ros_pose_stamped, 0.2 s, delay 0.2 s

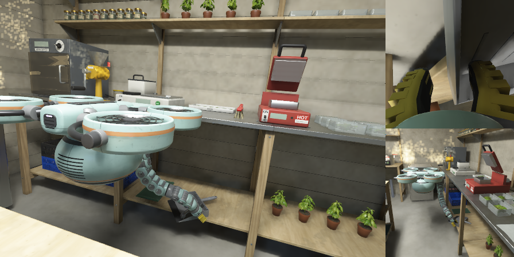R 431 -373 218, 53 -35 -77, 69 71 15, 46. Camera -649 -575 1008, 94 27 -20, 29 -95 8
pose: {position: {x: 0.4313, y: -0.3730, z: 0.2181}, orientation: {x: 0.376, y: 0.863, z: -0.060, w: 0.331}}
gripper: {position: 0.0458}

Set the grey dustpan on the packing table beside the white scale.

pose: {position: {x: 0.4313, y: -0.3731, z: 0.2138}, orientation: {x: 0.377, y: 0.863, z: -0.060, w: 0.331}}
gripper: {position: 0.0440}
